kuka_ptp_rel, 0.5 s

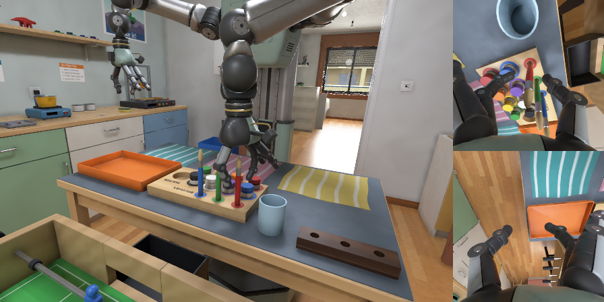R joints 124 56 -132 113 -71 12 44, 479 -339 270, 1 1 -100, -15 99 1, 56, tips 0 -38 145, 23 99 132, 0 36 147, -23 99 132. L joints 88 33 -116 76 -65 5 -60, 578 263 98, -5 2 -100, 96 -26 -5, 47, tips 0 33 145, 23 -103 129, 0 -32 147, -23 -103 129. Torso joints 845. Base. Camera 1013 542 318, -77 -56 -29, -59 80 2

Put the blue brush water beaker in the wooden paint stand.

R: PTP_REL {A1 -0.15, A2 -0.01, A3 -0.04, A4 -0.02, A5 0.13, A6 -0.12, A7 0.00}
R: GRIP(56.3)
L: PTP_REL {A1 5.62, A2 2.20, A3 1.63, A4 4.92, A5 -5.10, A6 1.77, A7 1.72}
L: GRIP(80.0)
L: SET_thumb({thumb_x 0.0, thumb_y 11.7, thumb_z 0.1})
L: SET_middle({middle_x 0.0, middle_y -11.7, middle_z 0.1})
SET_torso({t1 1.2})
